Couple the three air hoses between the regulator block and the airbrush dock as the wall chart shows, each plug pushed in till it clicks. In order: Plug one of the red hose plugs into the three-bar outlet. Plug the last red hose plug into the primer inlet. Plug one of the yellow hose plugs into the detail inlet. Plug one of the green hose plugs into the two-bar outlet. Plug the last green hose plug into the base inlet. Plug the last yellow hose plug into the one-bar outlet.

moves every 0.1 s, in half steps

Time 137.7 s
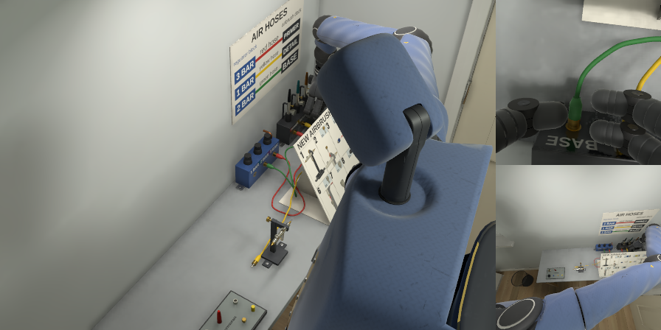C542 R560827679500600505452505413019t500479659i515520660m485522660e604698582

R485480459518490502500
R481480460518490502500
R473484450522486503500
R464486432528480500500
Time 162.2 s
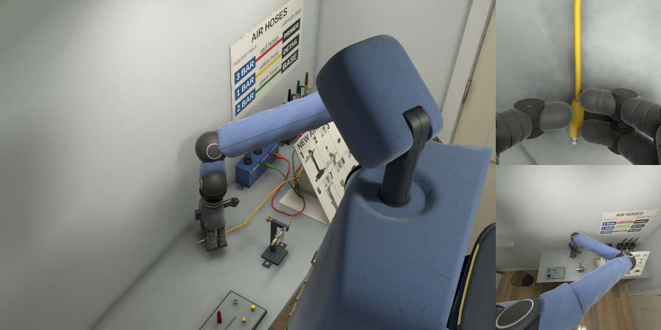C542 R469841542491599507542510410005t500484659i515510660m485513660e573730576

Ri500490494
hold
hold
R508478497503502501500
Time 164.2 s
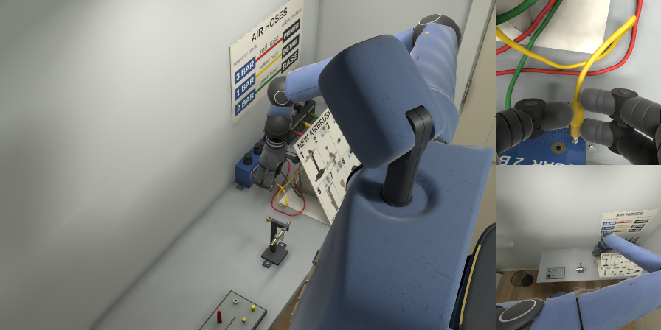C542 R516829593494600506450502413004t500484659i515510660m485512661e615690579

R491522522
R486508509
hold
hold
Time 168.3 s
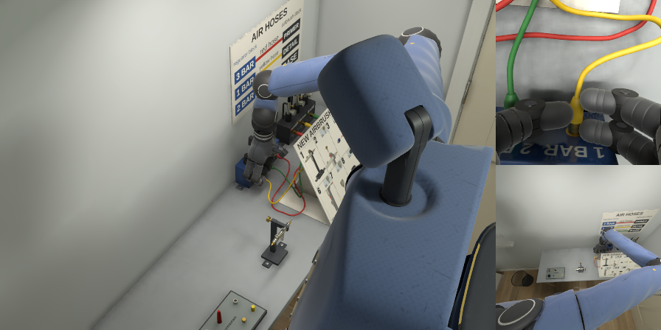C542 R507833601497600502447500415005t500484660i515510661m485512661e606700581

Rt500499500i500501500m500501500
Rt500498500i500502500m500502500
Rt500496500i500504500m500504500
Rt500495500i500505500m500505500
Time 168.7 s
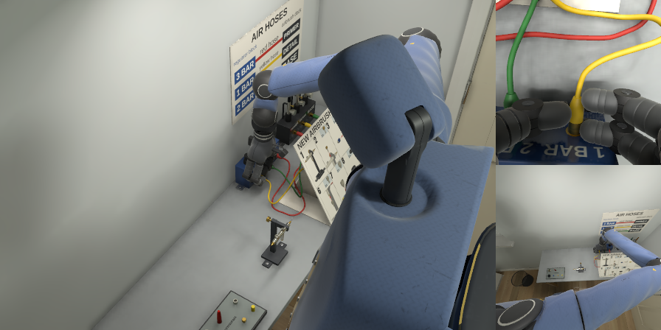C542 R507833601497600502447500415009t500481660i515513661m485513660e606700581

Rt500495499i500508500m500509500
Rt500498499m500509500
Rm500509500
Rm500507501
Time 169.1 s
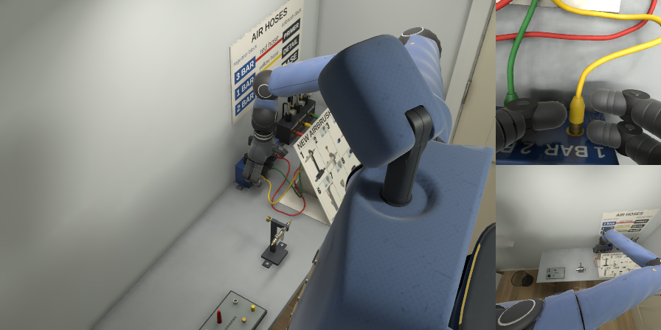C542 R507833601497600502447500415019t500478659i515519661m485519659e606700581

Rt500501500
R499494496m500505502
R501490496
R504472494503502501500m500503502
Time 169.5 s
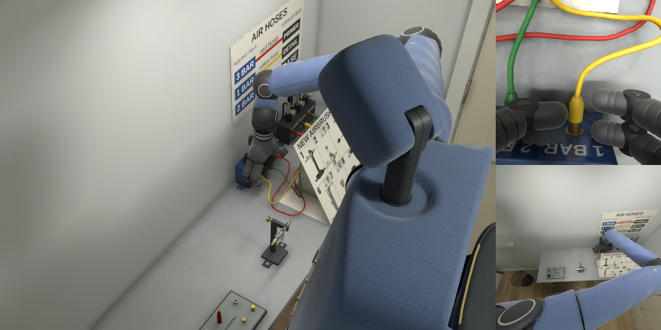C542 R507832601497600502447500415020t500479659i515520661m485523661e606699581

R507446491505502502500m500501501
R509418490516502503500m500499500
R505398492527502503500m500496499
R504390492531500504500m500496499
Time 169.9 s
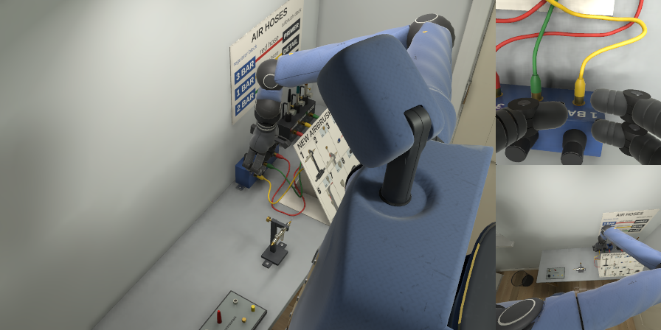C542 R508814600494599516446511417019t500479659i515520661m485522661e612690580

R505388492527500505500
R512390487524500506500
R522392484520500508500m500499500
R528396479515500507500
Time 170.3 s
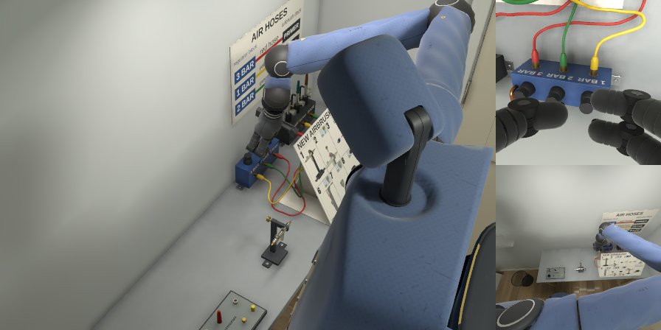C542 R512792598490594533445522419018t500479659i515520661m485520660e621677578

R530402478512500509500
R525424482508498505500
R517450487505498502500
R508474493
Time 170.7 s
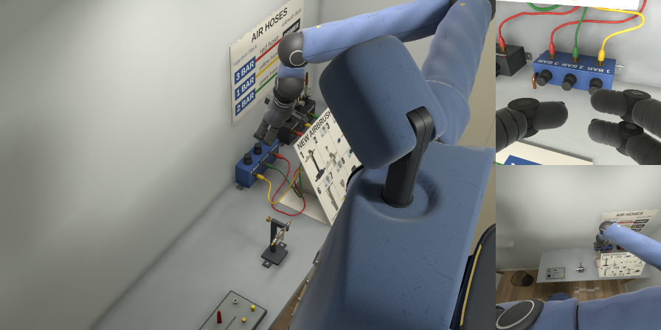C542 R516778595486592538445525420018t500479659i515520661m485520660e629665575

hold
hold
hold
hold
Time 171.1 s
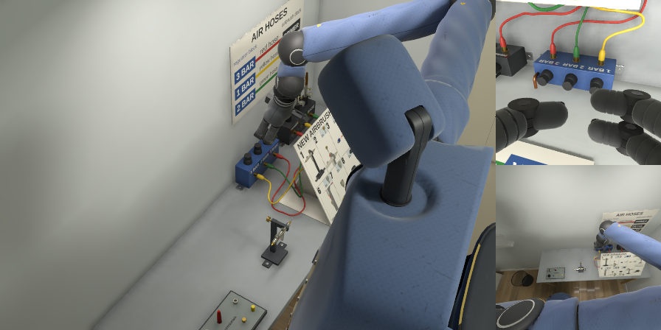C542 R516778595486592537445524420018t500479659i515520661m485520660e630664574

hold
hold
R502496495
hold
hold
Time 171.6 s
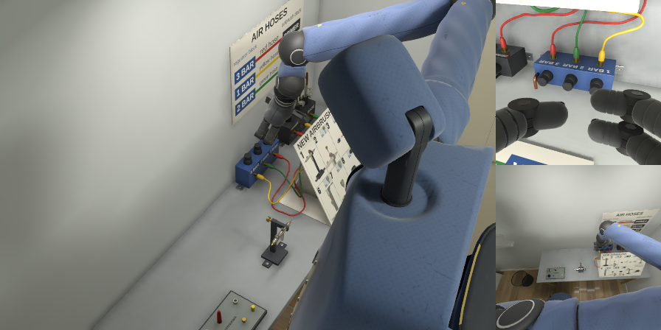C542 R516777595486592537445524420018t500479659i515520661m485520660e630664574

hold
hold
hold
hold
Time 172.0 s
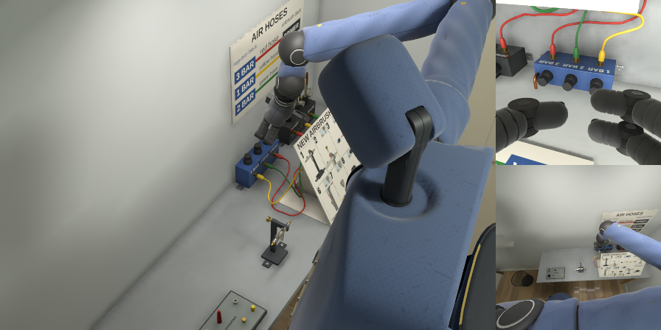C542 R516777595486592537445524420018t500479659i515520661m485520660e630664574

hold
hold
hold
hold
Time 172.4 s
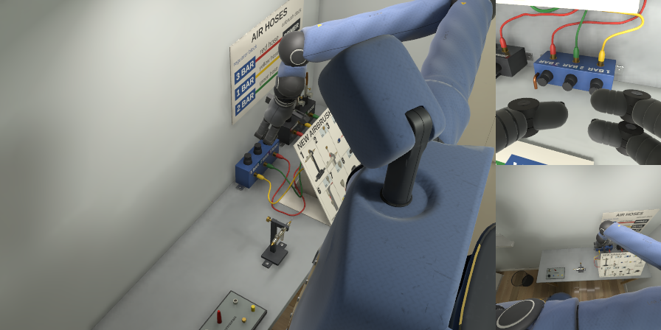C542 R516777595486592537445524420018t500479659i515520661m485520660e630664574

done
